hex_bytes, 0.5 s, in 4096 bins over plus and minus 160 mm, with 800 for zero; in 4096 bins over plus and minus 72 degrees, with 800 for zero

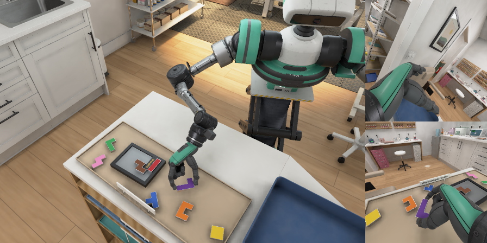R 8 779 472, 14 80 -58, -97 0 -24, 37, tips 15 10 125, 15 80 125, 6 43 67, -10 41 60, -21 40 54. L 512 407 483, -78 27 -57, -55 14 82, 96, tips 15 12 123, 21 -106 124, 4 -106 125, -13 -107 122, -28 -104 102. Base. Camera 836, 0 71 70, 100 0 0

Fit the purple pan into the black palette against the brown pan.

5BAC765DA6017FCAA0C3D800800800800800800800800800800800800800800800800800800800800800000800800800800800800800800800800800800800800800800800800
